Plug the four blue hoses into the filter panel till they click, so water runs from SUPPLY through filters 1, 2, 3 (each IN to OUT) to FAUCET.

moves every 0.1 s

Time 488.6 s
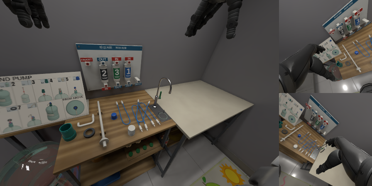C533 R547496327500600500452500588096t515488623i521606624m504606625r487607622l472604602e603506279 L440499313500600500548500412096t515512623i521394624m504394625r487393622l472396602e421494232 E471524

R499501498 L499501498
B501497498
B505490494
B511479487
B516467481
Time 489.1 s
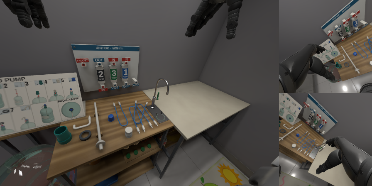C532 R547495327500600500452500588096t515488623i521606624m504606625r487607622l472604602e603506280 L440499313500600501548500412096t515512623i521394624m504394625r487393622l472396602e421494231 E471524

R504503506 B520458475
R504503505 B523450470
B526444467
B528440465
B528439464
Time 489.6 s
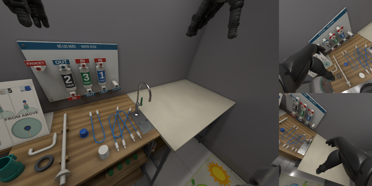C533 R548496326501600499452501588096t515488623i521606624m504606625r487607622l472604602e604505274 L440500312501600499548499412096t515512623i521394624m504394625r487393622l472396602e423493224 E471524

B527440463
B525443465
L504495487 B523447468
B521455473
B518465479
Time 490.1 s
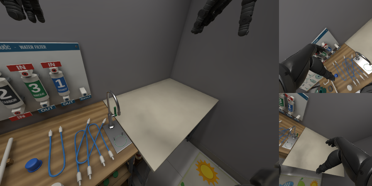C533 R549495322499600500452500588096t515488623i521606624m504606625r487607622l472604602e605505272 L442498309499600500548500412096t515512623i521394624m504394625r487393622l472396602e422491224 E471524

B514475485
B508486492
hold
hold
hold
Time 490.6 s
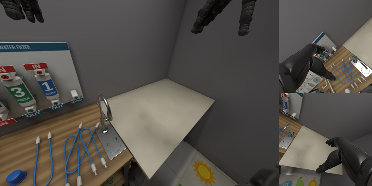C533 R548494322500600500452500588096t515488623i521606624m504606625r487607622l472604602e607505272 L441498308500600500548500412096t515512623i521394624m504394625r487393622l472396602e423491224 E471524

hold
hold
hold
hold
hold
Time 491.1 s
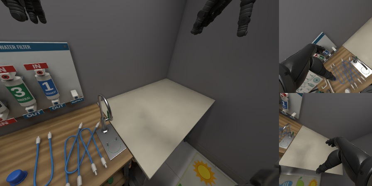C533 R549495323500600500452500588096t515488623i521606624m504606625r487607622l472604602e607505272 L442498309500600500548500412096t515512623i521394624m504394625r487393622l472396602e423491224 E471524

hold
hold
hold
L500502498 E501500
R500501498 E515505
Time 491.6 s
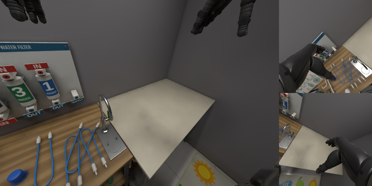C533 R549495323500600500452500588096t515488623i521606624m504606625r487607622l472604602e607505272 L442498309500600500548500412096t515512623i521394624m504394625r487393622l472396602e423491225 E471524

E543514
E578525
E609535
E627540
E629541
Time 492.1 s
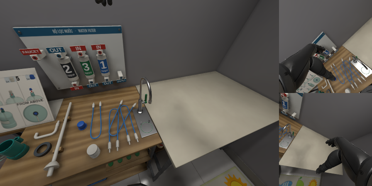C542 R582491299500600500488500599096t515488623i521606624m504606625r487607622l472604602e617502230 L477494325500600500512500401096t515512623i521394624m504394625r487393622l472396602e429488254 E493531

E614536
E583527
hold
hold
hold
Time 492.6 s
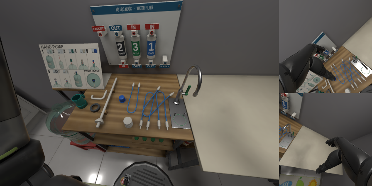C549 R605488260500600500529500596096t515488623i521606624m504606625r487607622l472604602e610499184 L520491327500600500471500404096t515512623i521394624m504394625r487393622l472396602e447485281 E518539

hold
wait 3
Rm500499500
Ri498500500m500488501r500494501l500499500
Ri496500500m500457488r500467498l502482507
Ri495500500m501443464r502439474l505451500
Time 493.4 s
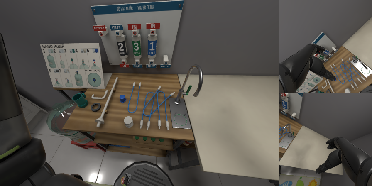C549 R605488260500600500529500596087t515488623i518605624m504573619r487582621l473592607e609499183 L520491327500600500471500404096t515512623i521394624m504394625r487393622l472396602e447485281 E518539

Rm502459455r502447453l507439474
Ri498500500m502482467r504473453l505458452
Rm501496487l503486463
Rm500498493r500499492l500500482
Rr500500498l500501496
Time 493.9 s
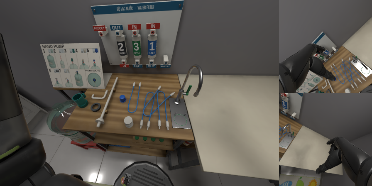C549 R605488260500600500529500596072t515488623i515606624m506543576r490540570l478538562e609499183 L520491327500600500471500404096t515512623i521394624m504394625r487393622l472396602e447485281 E518539

Rm500500497r500500498l500501497
Rr500500498 Li498500500m500512501r500507501l500501500
Rr500500498 Li496500500m500543488r500533498l502518507
Rr500500498l501500500 Li495500500m501558464r502561474l505549500
Lm502541455r502553453l507561474
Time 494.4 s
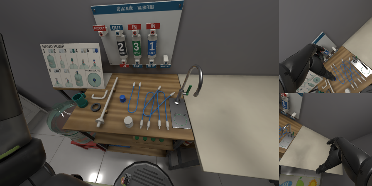C549 R605488260500600500529500596072t515488623i515606624m506544574r490540567l479539560e609499183 L520491327500600500471500404075t515512623i517395624m505448600r487447606l474435607e447485281 E518539

Li498500500m502517467r504528453l505542452
Lm501504487r502506474l503514463
Lm500502493r500501492l500500482
Lr500499495l500499494
R496503501500500501500 L498505500501500499500t500495501i500505501m500500497
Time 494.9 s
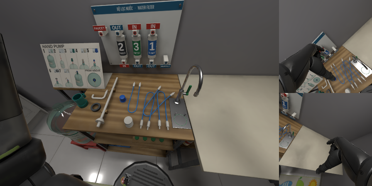C549 R605488260500600500529500596072t515488623i515606624m506544574r490540566l479539560e609499183 L520491327500600500471500404071t515512623i515395624m506457575r490460568l478462560e447485281 E518539

R493510507500500504500 L498512502502500498500t500490502i500510502
R489518514500500508500 L497522506504500496500t500488501i500512501
R485526521500500512500 L497531509506501493500t500489499i500513494
R481532525500500515500 L497538512508501490500t500490494i500511491
R479537529500500517500 L498544513509501487500t500489488i501511484e467524524
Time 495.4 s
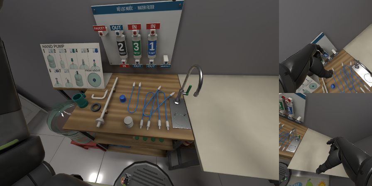C549 R599499269484599499529505596072t515488623i515606624m506544574r490540566l479539560e613502185 L520504332510599509471511405042t515493621i516416618m506456574r490460566l478461559e436489286 E518539

R477540531499500519500 L498548514510501486500t501489484i501511488e468526523
R477542532500500520500 L498550514509501485500t501490488i501510493e470529522
R477543532500500521500 L498551515508501485500t501488493i501510498e474532523
R477542532500500521500 L498550515507500485500t501490498i501506500e479533522
R477542532500500521500 L499550515506500485500t500497499i500504499e484534522
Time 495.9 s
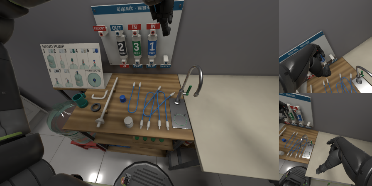C549 R587517284453588498525516596072t515488623i515606624m506544574r490540566l479539560e619510191 L521526340532592523475531408017t517476607i517431608m506456574r490460566l478461559e420500294 E518539

R476543533500500521500 L500551514505499485500i500502500e489535522
R476543533500500521500 L500551515503497485500t500501500i500501500e494535522
R476543533500500520500 L501550515501495485500t500497500
R477543533500500520500 L501550515499493486500t500498500i500503499
R478544533500500519500 L502550515497490487500i500500499
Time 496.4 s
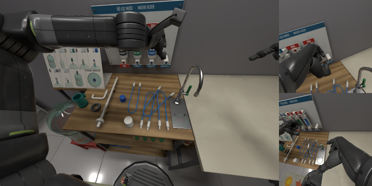C549 R576536300427569496518524595072t515488623i515606624m506544574r490540566l479539560e624517198 L523549347551582528489538408015t517475606i517434607m506456574r490460566l478461559e415515301 E518539

R480543533500501518500 L502550514495487488500t500499500i500499500e518534522
R483543532501501515500 L503550513494485489500e524532521
R486540530501501512500e501506532 L503550512492483491500e527530519
R490536526501500508500e500512541 L502549511490480493500e531529519
R494528521500500504500 L502545509489479495500e534526516
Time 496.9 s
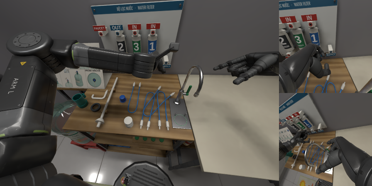C549 R569554314415552496513528595072t515488623i515606624m506544574r490540566l479539560e625522210 L524572354554577533520526405015t517474606i517432608m506456574r490460566l478461559e422528309 E518539

R497521515 L501542507489478496500e535525514
R498514509 L501541506490478497500e537524512
R498507503 L500539505490478498500e538521509
L501538504490479500500
L500538503490478500500
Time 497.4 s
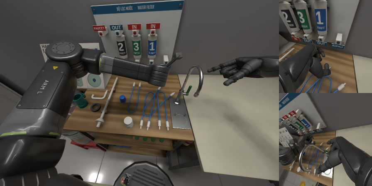C549 R568559317414552496513528595072t515488623i515606624m506544574r490540566l479539560e625524215 L525590357545581537552510415015t517474606i517432608m506456574r490460566l478461559e437536314 E518539

L500541503490478501500
L500541503491479501500
L500539502492481501500e536526500
L500535500494484501500
L499530500496488501500
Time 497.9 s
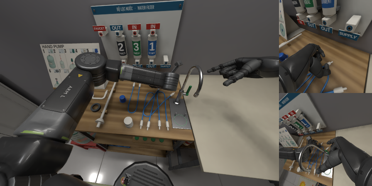C549 R568559318415552496513528595072t515488623i515606624m506544574r490540566l479539560e625524215 L525609359532587538576501434015t517474606i517432608m506456574r490460566l478461559e451546315 E518539

L499524499
L498516499
L498508499500500500500
hold
hold
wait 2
